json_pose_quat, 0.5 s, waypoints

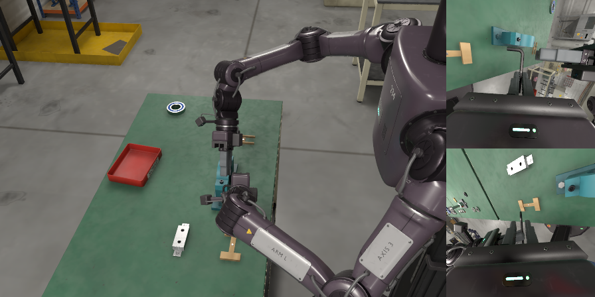R 516 -74 210, -4 58 -81, -22 -80 -56, 18. L 466 -36 188, 8 -81 -59, 4 -58 81, 6. Base. Camera 352 802 1076, 14 -74 -66, -99 -15 -4
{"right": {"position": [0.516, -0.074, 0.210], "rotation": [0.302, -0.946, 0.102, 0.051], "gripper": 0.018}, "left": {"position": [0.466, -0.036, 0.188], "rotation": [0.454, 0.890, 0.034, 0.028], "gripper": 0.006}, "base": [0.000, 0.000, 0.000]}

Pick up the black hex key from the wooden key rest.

{"right": {"position": [0.515, -0.052, 0.178], "rotation": [0.306, -0.944, 0.107, 0.055]}, "left": {"position": [0.467, -0.036, 0.188], "gripper": 0.000}}
